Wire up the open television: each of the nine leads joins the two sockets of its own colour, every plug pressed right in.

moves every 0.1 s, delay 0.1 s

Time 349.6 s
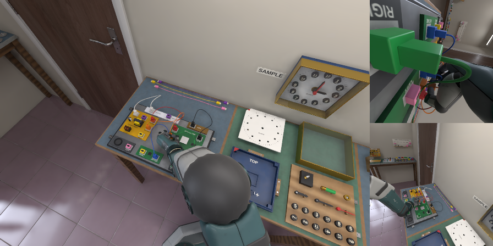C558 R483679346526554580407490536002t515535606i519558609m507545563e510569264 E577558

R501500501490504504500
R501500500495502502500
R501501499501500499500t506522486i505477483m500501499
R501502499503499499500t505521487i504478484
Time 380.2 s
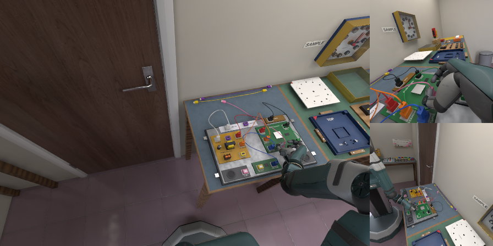C558 R608676334485558580597492524009t517530607i518564608m506544574e574567259 E577558

Rt500505500i500495500
R500500500t500504500
Ri501495500
Rt500502500i501495500
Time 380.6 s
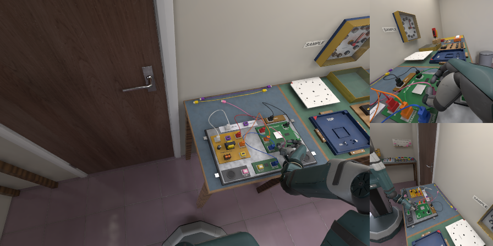C558 R607676334485558580597492524003t518534607i518560608m506543574e574567259 E577558

Ri501495500
Rt500502500i500495500
Rt500497500i500495500
Rt501503498i501496498m500500499
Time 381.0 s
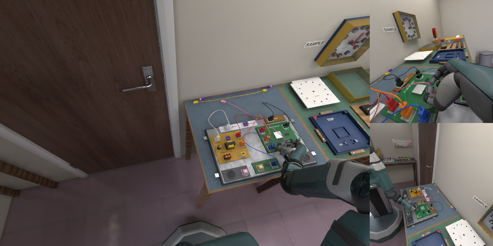C558 R607676334485558580597492524000t518536607i519555608m506544574e574567259 E577558

Rt500503500i501495499m499500500
R500501500t500504500i501495498m499500500
R500502500t499503500
R500504500t500505500i500499500
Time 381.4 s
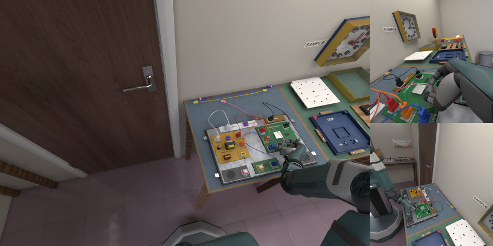C558 R608677334485558580597492524000t518538607i520551608m506543574e574568259 E577558

R500506500t500504498i500496498m501500500
R500509500t501510494i502490494m501500497
R500511499t502516489i504485488
R499513499499500500500t502518489i504484488m500500497
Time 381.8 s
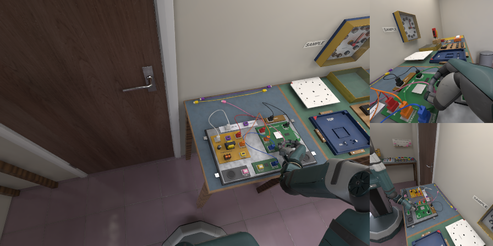C558 R608677335485558580597491524000t518539606i519550607m506543573e575569260 E577558

R500514500m500500497
R500514499t500516491i503486491m500500497
Rm500500497
Rm500500497
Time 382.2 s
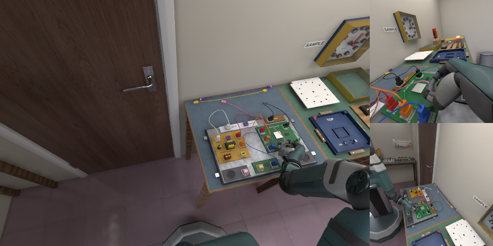C558 R608678335485558580597491524000t520540605i520549605m507543569e575570261 E577558

Rm500500497
hold
R500512499t499510495i502492495m500500501
R500510499t498500500i500504500m500501504
R500507499t497492503i498513502m500500504
R500503499t497491503i498515502
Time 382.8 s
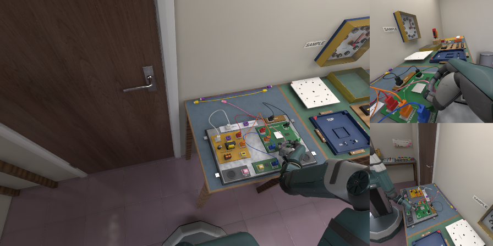C558 R608678335485558580597491524000t521540604i520549605m507543567e575569260 E577558

R500500499t495490503i497514503m500500502
R499497498t495491502i498509502m500500502
R499493495t495493501i500501501m500500504
R499488492500501500500t497493500i500501500
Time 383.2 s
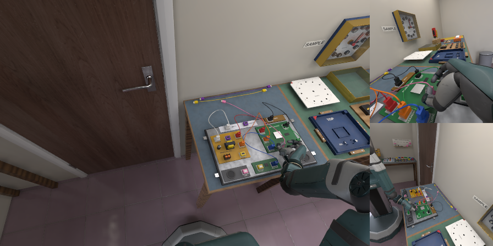C558 R608677334485559580597492524008t518531607i517565608m507544571e574568259 E577558

R494483490500500500500t500499500i500499500
R485481492498498500500t502501500
R470484500496494499500
R456488509495490498500
